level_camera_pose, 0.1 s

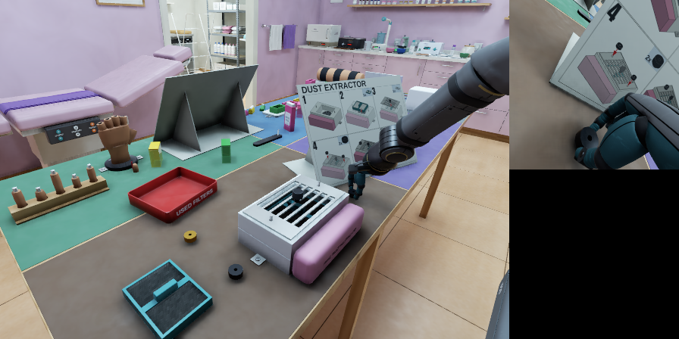R 275 411 643, 0 100 0, -6 0 100, 12, tips 12 23 104, 13 59 105, 5 38 53. Base. Camera 428, 1 47 88, 100 -2 0
R569603411500600500494500600012t500500500i500500500m500500500 B500500500

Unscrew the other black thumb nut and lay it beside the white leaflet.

R569603411500600500494500600014t500498500
